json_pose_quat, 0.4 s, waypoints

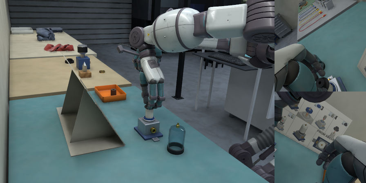R 734 -79 995, 1 0 -100, 99 17 1, 47, tips 22 25 153, 34 92 155, 9 91 155. L 775 185 933, 1 -1 -100, 33 -94 1, 28, tips 22 -34 153, 34 -83 154, 9 -82 155. Camera 966 1044 1293, -15 -93 -34, -99 15 4
{"right": {"position": [0.734, -0.079, 0.995], "rotation": [0.004, 0.644, 0.765, 0.001], "gripper": 0.047, "thumb": [0.022, 0.025, 0.153], "index": [0.034, 0.092, 0.155], "middle": [0.009, 0.091, 0.155]}, "left": {"position": [0.775, 0.185, 0.933], "rotation": [0.006, 0.986, 0.169, 0.005], "gripper": 0.028, "thumb": [0.022, -0.034, 0.153], "index": [0.034, -0.083, 0.154], "middle": [0.009, -0.082, 0.155]}}

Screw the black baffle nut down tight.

{"right": {"position": [0.734, -0.078, 0.995], "thumb": [0.022, 0.024, 0.153]}, "left": {"position": [0.773, 0.185, 0.933], "rotation": [0.000, 0.953, 0.304, 0.001], "gripper": 0.024, "index": [0.034, -0.076, 0.154], "middle": [0.009, -0.081, 0.154]}}
